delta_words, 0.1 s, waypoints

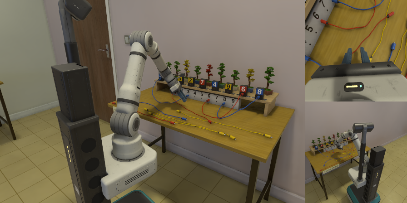R 192 492 1294, 56 81 -15, -26 0 -97, 26. Base. Camera 568, -1 36 93, 100 4 0

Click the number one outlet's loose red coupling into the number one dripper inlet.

R right 21 up 2 near 55 cw 14 B501500500
